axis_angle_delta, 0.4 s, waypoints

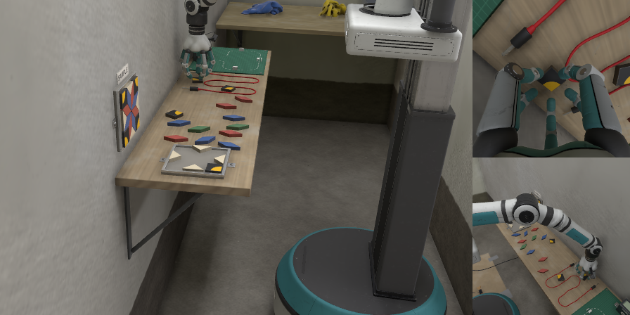R 683 -288 35, -1 0 -100, -8 100 1, 52, tips 0 -34 147, 32 -11 146, 20 27 146, -20 28 147, -32 -11 146. Base. Camera 238 1623 645, 13 -89 -44, -99 -16 4

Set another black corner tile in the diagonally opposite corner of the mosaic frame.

position: -0.1 0.1 -1.9; rotation: -0.83 -0.56 -0.05 0.2; gripper: 5.2; thumb: 0.0 0.0 0.0; index: 0.0 0.0 0.0; middle: 0.0 -0.1 0.0; ring: 0.0 0.0 0.0; little: 0.0 0.0 0.0
